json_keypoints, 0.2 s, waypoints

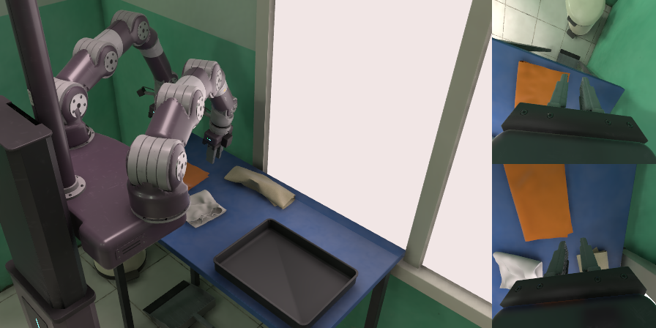R 509 126 80, 0 24 -97, 98 17 4, 25. L 493 384 73, -5 18 -98, 98 19 -2, 25. Base. Camera -444 -913 1041, 60 56 -58, 69 -72 1
{"right": {"points": [509.7, 97.6, 196.9, 487.1, 122.6, 79.5, 531.8, 130.2, 81.3]}, "left": {"points": [499.1, 362.1, 190.8, 515.0, 388.0, 72.6, 470.6, 379.4, 73.3]}, "base": [0.0, 0.0, 0.000]}

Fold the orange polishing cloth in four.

{"right": {"points": [510.6, 97.3, 197.9, 487.7, 122.0, 80.5, 532.4, 129.7, 82.2]}, "left": {"points": [499.7, 361.8, 191.7, 516.0, 388.0, 73.5, 471.7, 379.0, 74.1]}, "base": [0.0, 0.1, 0.000]}
